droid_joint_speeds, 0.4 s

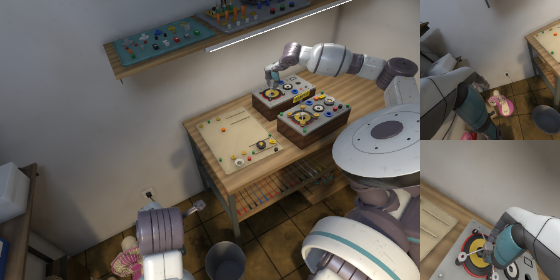R joints 137 69 -89 96 68 -74 47, 823 -497 167, 0 -1 -100, 95 -32 0, 10, tips 23 36 153, 24 77 154, 9 56 79. L joints 39 82 40 129 88 -99 33, 513 456 293, 0 0 -100, -100 0 0, 119, tips 21 14 152, 30 -130 154, 6 -130 154. Torso joints 270. Base. Camera 130 503 944, 59 -42 -69, -69 -71 -16

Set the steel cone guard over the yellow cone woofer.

[-0.03, 0.01, 0.00, 0.01, -0.01, 0.03, -0.01, 1.00, 0.000, 0.000, 0.000, 0.000, 0.000, 0.000, 0.000, 0.000, 0.000, 0.00, 0.00, 0.00, 0.00, 0.00, 0.00, 0.00, 0.00, 0.000, 0.000, 0.000, 0.000, 0.000, 0.000, 0.000, 0.000, 0.000, 0.000, 0.000, 0.000, 0.000]
